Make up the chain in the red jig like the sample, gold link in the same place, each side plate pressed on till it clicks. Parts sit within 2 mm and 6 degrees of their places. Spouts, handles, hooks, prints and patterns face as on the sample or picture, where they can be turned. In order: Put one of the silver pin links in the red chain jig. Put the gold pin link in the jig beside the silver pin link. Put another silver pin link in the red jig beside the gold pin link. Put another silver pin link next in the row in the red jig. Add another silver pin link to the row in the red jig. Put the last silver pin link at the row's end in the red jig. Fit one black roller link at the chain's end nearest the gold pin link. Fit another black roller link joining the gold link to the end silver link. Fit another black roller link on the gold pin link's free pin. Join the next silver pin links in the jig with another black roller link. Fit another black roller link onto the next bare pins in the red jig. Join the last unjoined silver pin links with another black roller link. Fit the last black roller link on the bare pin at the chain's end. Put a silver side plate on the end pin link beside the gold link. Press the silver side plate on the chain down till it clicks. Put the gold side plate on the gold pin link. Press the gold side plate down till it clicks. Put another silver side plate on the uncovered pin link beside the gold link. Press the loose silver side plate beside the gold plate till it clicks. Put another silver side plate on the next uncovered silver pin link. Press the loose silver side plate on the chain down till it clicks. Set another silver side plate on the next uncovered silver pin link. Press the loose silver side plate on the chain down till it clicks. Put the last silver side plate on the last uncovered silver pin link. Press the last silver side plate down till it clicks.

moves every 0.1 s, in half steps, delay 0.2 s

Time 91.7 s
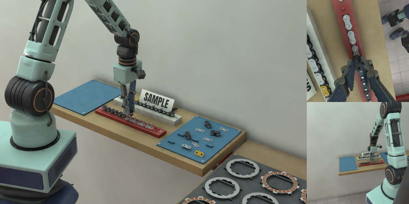C528 R474726667499600500440499420017e436592620

R499508498
R499512498
R500512500
R500512500
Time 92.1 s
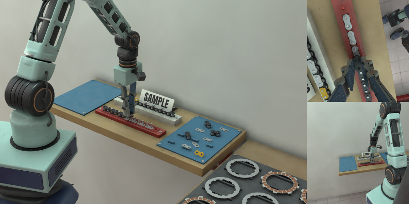C528 R474728667499600500440499420017e436593621

R500512500
R500510500
R500508500
R500506500
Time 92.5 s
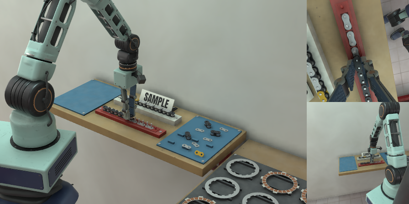C528 R474731667499600500440499420017e437594623

R500504500
hold
hold
hold
